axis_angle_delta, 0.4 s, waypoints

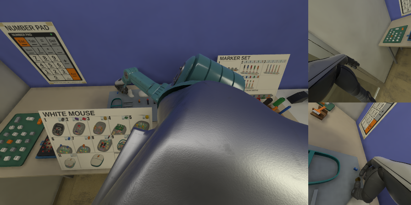R 489 -549 829, 0 0 -100, 98 -21 0, 10, tips 18 29 107, 18 65 108, 6 43 74. L 400 459 1239, 0 0 -100, -100 0 0, 96, tips 15 12 123, 21 -106 124, 4 -106 125. Base. Head -69 51. Camera 66 -71 1454, 23 -59 -78, -93 -36 0

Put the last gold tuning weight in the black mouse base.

right position: 0.1 -0.1 -0.4; rotation: -0.55 -0.76 -0.34 0.1; gripper: 0.5; thumb: 0.0 0.5 0.0; index: 0.0 -0.6 0.0; middle: 0.0 0.0 0.0
base: 0.0 0.0 0.0
